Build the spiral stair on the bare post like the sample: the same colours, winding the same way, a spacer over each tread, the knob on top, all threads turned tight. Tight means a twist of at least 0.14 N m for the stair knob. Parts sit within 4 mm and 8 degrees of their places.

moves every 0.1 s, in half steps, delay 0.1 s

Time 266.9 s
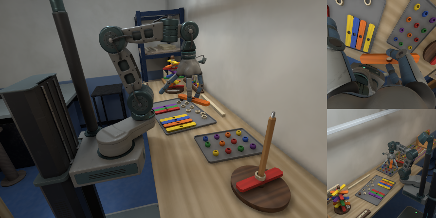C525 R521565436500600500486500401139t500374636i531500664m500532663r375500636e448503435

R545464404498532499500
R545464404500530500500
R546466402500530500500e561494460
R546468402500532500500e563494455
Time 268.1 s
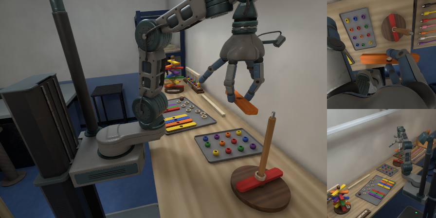C525 R550543375499600500427500432139t500374636i531500664m500532663r375500636e489501410

R537500418498524499500
R527504444500518500500
R516506466501510498500
R507504486499504497500
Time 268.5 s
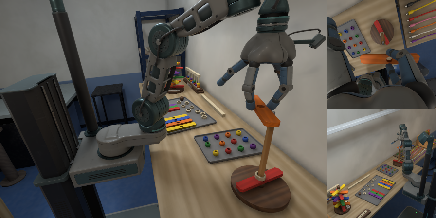C525 R556543359499600500417499445139t500374636i531500664m500532663r375500636e500505396

hold
R500498500
hold
hold
hold
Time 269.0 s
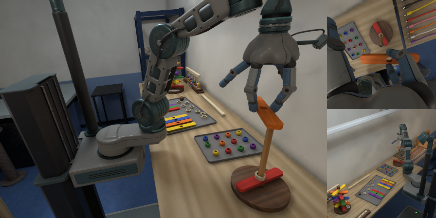C525 R557543358500600500416500445139t500374636i531500664m500532663r375500636e501506395

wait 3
R514502507
R529504514
R542508520
R543510521500502500500
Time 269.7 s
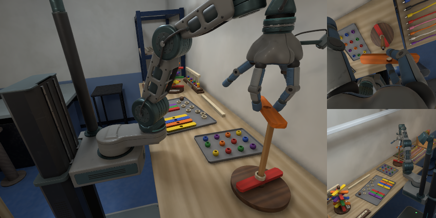C525 R561544360500600500416500445139t500374636i531500664m500532663r375500636e503507394

R533518515
R518528509
R505528503
R500524500500500500500
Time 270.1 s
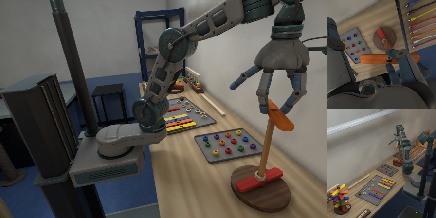C525 R567548363500600500416500446139t500374636i531500664m500532663r375500636e507509394

R500520500
R500516500
R500510500
hold
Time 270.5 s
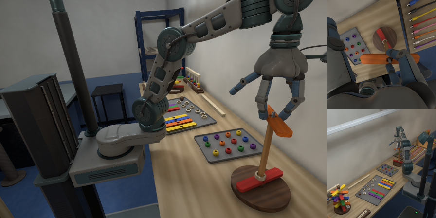C525 R567552363500600500416500446139t500374636i531500664m500532663r375500636e506508396

R500500500
hold
hold
R500516500
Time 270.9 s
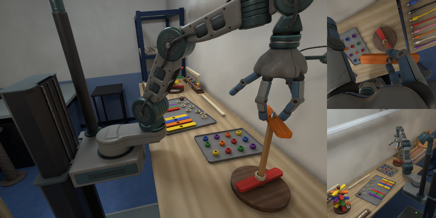C525 R567553363500600500416500446139t500374636i531500664m500532663r375500636e506508396

R500534500
R499560502
R502576501
R502574501498500499500e494494513
